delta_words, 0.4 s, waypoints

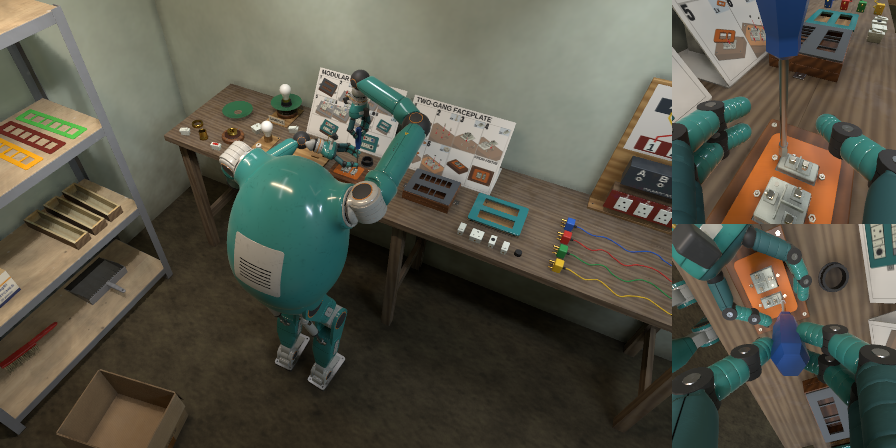R 84 1127 1531, 0 100 2, 72 -1 70, 14, tips 0 -15 145, 12 18 147, -12 15 146. L 77 1256 1531, 94 33 -11, -12 1 -99, 50, tips 0 34 145, 12 -33 147, -12 -33 147. Base. Camera 2171, 0 73 68, 100 0 0

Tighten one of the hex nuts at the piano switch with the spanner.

R right 2 tipaway 1 ccw 52 tipright 1 close 14t500512495i500488496m500493498 L left 1 tipaway 0 open 1t500499500i500500499m500500500 B500499500
